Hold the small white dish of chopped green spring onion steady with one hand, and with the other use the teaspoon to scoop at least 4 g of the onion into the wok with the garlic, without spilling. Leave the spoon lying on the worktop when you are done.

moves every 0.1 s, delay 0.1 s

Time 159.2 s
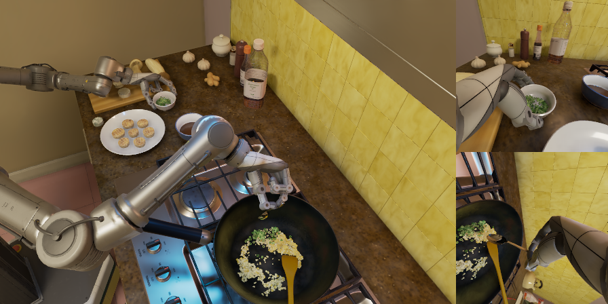C549 R534663353532562428587510548000t518540622i520556624m507548571r489545564e432643321 L443714505551576460428512432076t511495634i526400635m506406635r489453560e316707529

R492493516500496501500 Lt499485500
R490491522501494502500 Lt499485500
R487490528501493502500 Lt499485500
R484489535501493502500 Lt499485500
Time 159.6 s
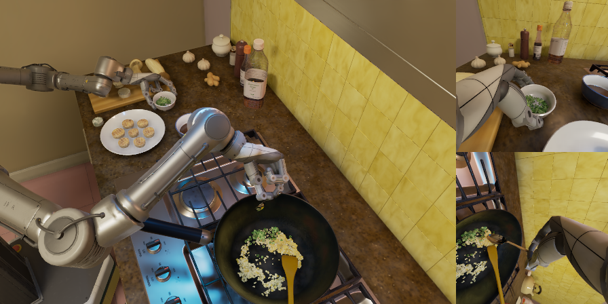C549 R531661359535563430584512553000t518540622i520556624m507548571r489545564e433642322 L443714505551576460428512432076t511495634i526400636m506406635r489453560e316707529

R482489540501492503500 Lt499485500
R480491544501491504500 Lt499485500
R479493546501491504500 Lt499485500
R478495547501492503500r500501499 Lt499485500
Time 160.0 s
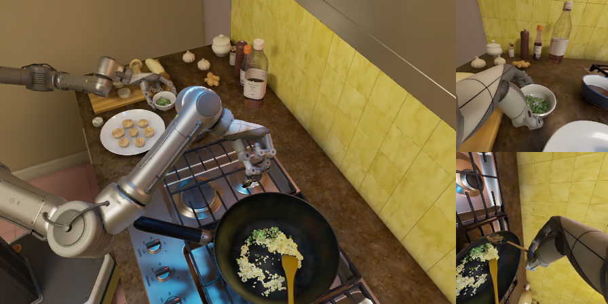C549 R524657379541566436576515564000t518540622i520556624m507548571r489545564e437643330 L443714505551576460428512432076t511495634i526400636m506406635r489453560e316707529

R478497548501493503500 Lt499485500
R478499548501493503500 Lt499485500
R478499548501493503500 Lt499485500
R477500548501493503500 Lt499485500
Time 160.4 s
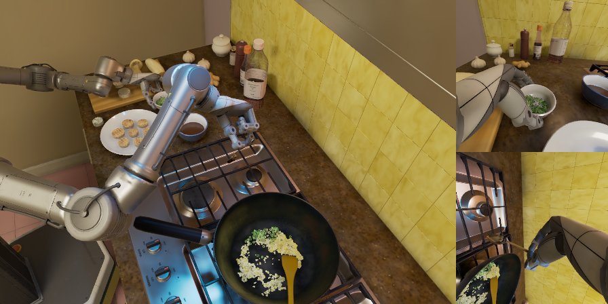C549 R516657397544568441568517571000t518540622i520556624m507548571r489546563e440644337 L443714505551576460428512432076t511495634i526400636m506406635r489453560e316707529

R476500548501493503500 Lt499485500
R476501548502492503500 Lt499485500
R476502547502492502500 Lt499485500
R476503546503492502500 Lt499485500
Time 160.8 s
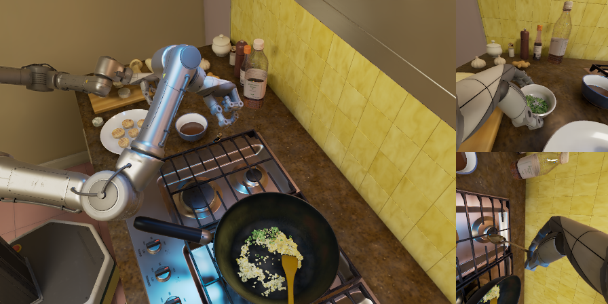C549 R507658418547571447559519578000t518540622i520556624m507548571r489546563e443646350 L443714505551576460428512432076t511495634i526400636m506406635r489453560e316707529

R475505546503492502500 Lt499485500
R475506545504492502500 Lt499485500
R474506545505492501500 Lt499485500
R473507544506492501500e501509526 Lt499485500
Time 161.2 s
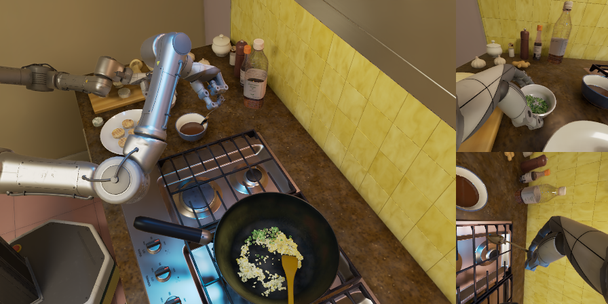C549 R498660438551574456549516585000t518540622i520556624m507548571r489546563e445649361 L443714505551576460428512432076t511495634i526400636m506406635r489453560e316707529

R473507544506491501500e500510525 Lt499485500m501507500
R474507544506491501500e499511527 Lt499485500
R474508543506492501500e499510525 Lt499485500
R474509542506492501500e498511525 Lt499485499
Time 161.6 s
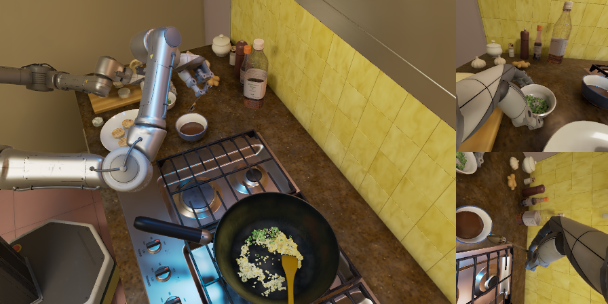C549 R487664458554578469538510592000t518540622i520556624m507548571r489546563e445653372 L443713505551576460428513432076t511495634i526400636m507406636r489453560e316706529

R475509541506492501500 Lt499485499
R475509539505492500500 Lt499485499
R476510537505492500500 Lt499485500
R477510535505493500500 Lt499485500
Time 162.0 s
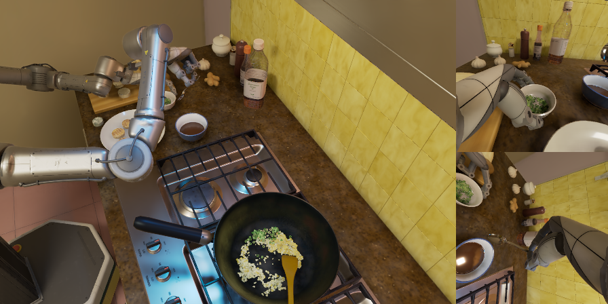C549 R477669477556581482527503596000t518540622i520556624m507548571r489546563e444658382 L443714505551576460428512432076t511495634i526400636m507406636r489453560e316707529

R478510533505494500500 Lt499485500
R480510530505494500500 Lt500485500
R483509525505495499500 Lt500485500
R485507520504496499500 Lt500485500
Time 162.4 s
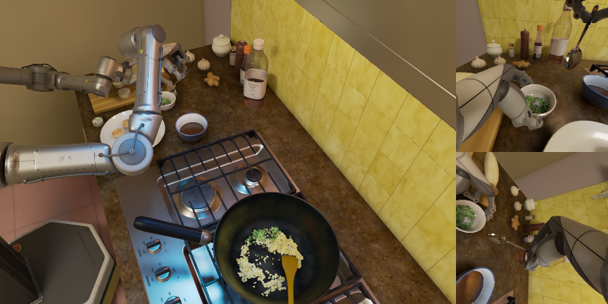C549 R468673492558581493518496598000t518540622i520556624m507548571r489546563e442663391 L443714505551576460428512432076t511495634i526400636m507406636r489453560e316707529

R488505516503496500500 Lt500485500
R491503512502497500500 Lt500485500m499508499
R494502508 Lt500485500
R496501504501499500500 Lt500485500
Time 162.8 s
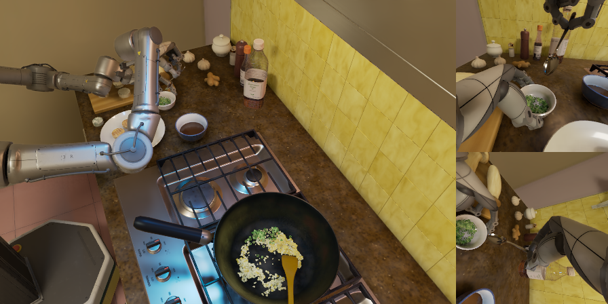C549 R463676500558581499513492599000t518540622i520556624m507548571r489546563e440666395 L443714505551576460428512432076t511495634i526400636m507406636r489453560e316707529

Lt500485500
Lt500485500
Lt500485500
Lt500485500
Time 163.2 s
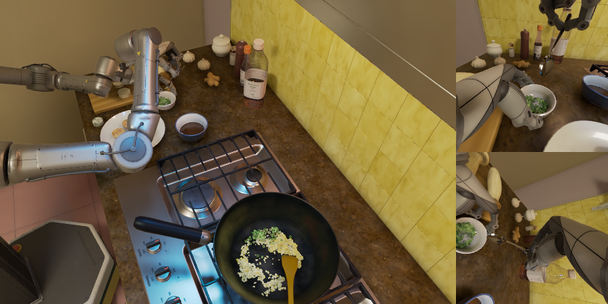C549 R462677501558581500512491599000t518540622i520556624m507548571r489546563e440667396 L443714505551576459428512432076t511495634i526400636m506406636r489453560e316707529

Lt500485500
Lt500485500
R500499500 Lt500485500
Lt500485500
Lt500485500
Lt500485500
Lt500485500m501507499
R498499500500500499500 Lt500485500
